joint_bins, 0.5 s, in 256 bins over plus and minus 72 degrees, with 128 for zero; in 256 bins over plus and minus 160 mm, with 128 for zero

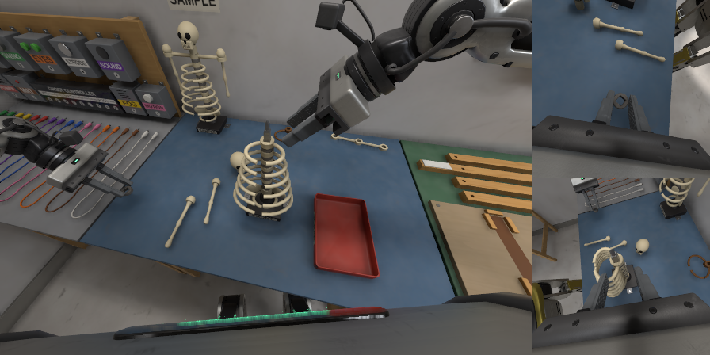R joints 110 57 -98 127 -73 51 -5, 376 -70 266, 18 62 -76, 96 -29 0, 46. L joints 80 71 -101 76 -48 79 -109, 405 362 74, -14 -62 -77, -97 23 0, 25. Torso joints 406. Base. Head -4 53. Camera 114 -5 471, 60 -4 -80, -7 -100 0

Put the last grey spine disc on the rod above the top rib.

120 146 117 114 125 124 108 106 142 134 134 170 120 111 179 0 128 128 128 128 128 128
